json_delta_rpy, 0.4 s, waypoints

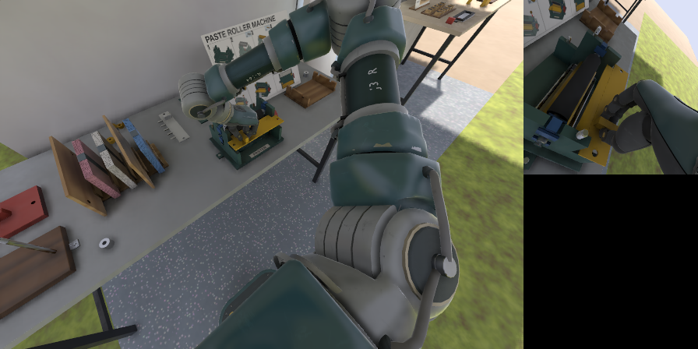R 477 -276 117, 0 -4 -100, -2 -100 4, 7, tips 15 34 124, 24 55 126, 7 56 125, -11 43 56, -22 42 51. Base. Head -39 57. Camera 106 -47 547, 42 -35 -84, -63 -77 0

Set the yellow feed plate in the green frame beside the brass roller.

{"arm": {"position": {"x": 0.5, "y": -0.4, "z": -3.7}, "rotation": {"roll": 0.4, "pitch": -0.8, "yaw": 0.0}, "grip": 0.00, "thumb": {"thumb_x": 1.1, "thumb_y": 14.3, "thumb_z": -4.3}, "index": {"index_x": -1.8, "index_y": -8.0, "index_z": -3.2}, "middle": {"middle_x": -1.2, "middle_y": -7.1, "middle_z": -3.0}, "ring": {"ring_x": -0.2, "ring_y": 0.3, "ring_z": -0.1}, "little": {"little_x": 0.4, "little_y": 0.0, "little_z": -0.1}}, "base": {"forward": 0.0, "left": 0.1, "turn_left": 0.0}}
